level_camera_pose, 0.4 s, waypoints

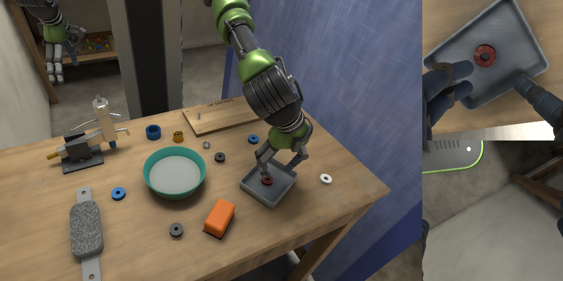R -423 457 755, 0 98 -18, 3 -18 -98, 126, tips 0 -75 146, 12 74 147, -12 74 147. L 191 496 421, 0 100 0, 99 0 16, 39, tips 0 29 146, 12 -27 146, -12 -27 147. Camera 563, 4 70 71, 100 -6 0
R394614439500598482503482402126t500500500i500500500m500500500 L548624355500600500599500516039t500500500i500500500m500500500

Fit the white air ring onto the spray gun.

L569618359500600500599500516042t500501500i500498500m500498500
